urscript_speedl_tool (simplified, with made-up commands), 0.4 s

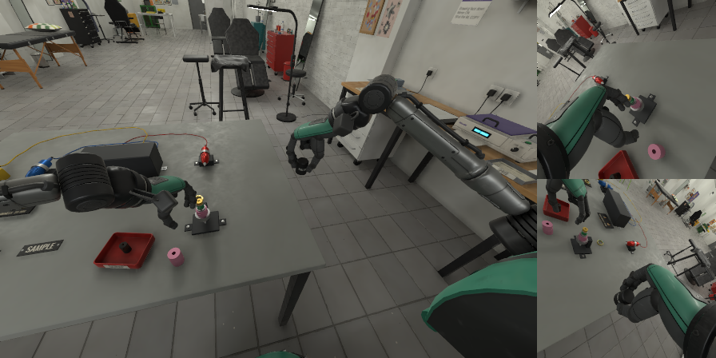R 100 296 392, 0 100 1, -82 0 58, 23, tips 15 27 124, 24 64 125, 6 65 125, -10 43 56, -22 42 51. L -194 381 290, 2 100 1, -27 2 -96, 48, tips 15 -15 124, 23 -78 126, 6 -78 125, -10 -41 65, -22 -39 59. Base. Head -20 34. Camera 1292, 3 67 75, 100 -5 0

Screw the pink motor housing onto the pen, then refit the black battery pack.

right: speedl(in_tool([0.000, 0.000, 0.000, 0.00, 0.00, 0.00]), a=5)
right: rq_move(234)
right: set_thumb([0.000, 0.000, 0.000])
right: set_index([0.000, 0.000, 0.000])
right: set_middle([0.000, 0.000, 0.000])
right: set_ring([0.000, 0.000, 0.000])
right: set_little([0.000, 0.000, 0.000])
left: speedl(in_tool([-0.017, 0.091, 0.042, -0.01, -0.03, -1.38]), a=5)
left: rq_move(128)
left: set_thumb([0.000, 0.000, 0.000])
left: set_index([0.000, 0.000, 0.000])
left: set_middle([0.000, 0.000, 0.000])
left: set_ring([0.000, 0.000, 0.000])
left: set_little([0.000, 0.000, 0.000])
set_base([0.000, 0.000, 0.000])
set_head([0.00, 0.00])
